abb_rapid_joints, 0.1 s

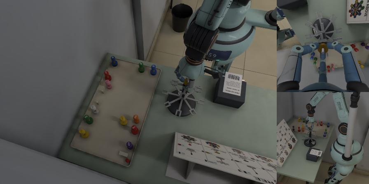R joints 15 14 126 2 35 26, 361 -95 993, 0 0 -100, 74 -67 0, 22, tips 0 -19 146, 17 10 146, -15 9 145. Torso joints 313. Base. Camera 775 -110 1677, -41 -20 -89, -32 94 -7
MoveAbsJ [14.7,13.7,126.3,2.3,35.4,25.6], vmax, fine, tool0;
g_MoveTo 21.5;
Set_thumb [0.0,-19.1,145.5];
Set_index [16.9,9.8,145.6];
Set_middle [-15.4,8.7,145.3];
Set_torso [313.1];
Set_base [0.0,0.0,0.0];

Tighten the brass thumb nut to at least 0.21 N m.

MoveAbsJ [14.7,14.5,126.4,2.4,34.5,32.1], vmax, fine, tool0;
g_MoveTo 6.6;
Set_thumb [0.0,4.8,132.6];
Set_index [-12.3,-6.9,124.9];
Set_middle [13.0,-7.3,124.8];
